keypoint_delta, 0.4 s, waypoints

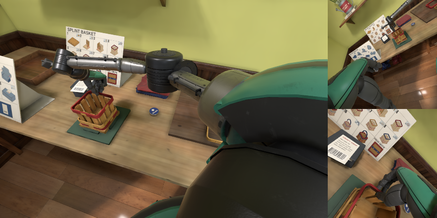R -293 428 497, 2 100 -5, 24 5 97, 0, tips 15 39 124, 24 54 125, 6 54 124, -10 43 56, -22 42 51. L -562 81 -155, -1 100 -1, -9 -1 -100, 96, tips 15 12 123, 21 -106 124, 4 -106 125, -13 -107 122, -28 -104 102. Base. Head -44 45. Camera 568, 3 73 68, 100 -4 0

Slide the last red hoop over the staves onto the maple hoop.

R501507499498501496500501505t501515494i498494498m500494497r500500500l500500500 L500500500 B500500500
